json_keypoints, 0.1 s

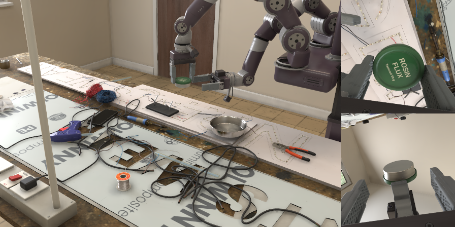R 392 335 182, 53 85 1, -85 53 0, 94. L 436 399 209, -1 -1 -100, 54 84 -1, 73. Camera -441 1611 743, 56 -72 -42, -79 -61 0
{"right": {"points": [327.6, 233.1, 181.7, 439.8, 304.2, 182.2, 343.3, 365.0, 182.6]}, "left": {"points": [436.4, 400.0, 329.5, 460.8, 438.4, 209.1, 410.8, 360.2, 209.8]}}

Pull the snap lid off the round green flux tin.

{"right": {"points": [328.7, 235.2, 181.6, 440.9, 306.3, 182.1, 344.5, 367.1, 182.5]}, "left": {"points": [436.3, 399.9, 329.5, 458.0, 434.1, 209.1, 413.4, 364.3, 209.8]}}
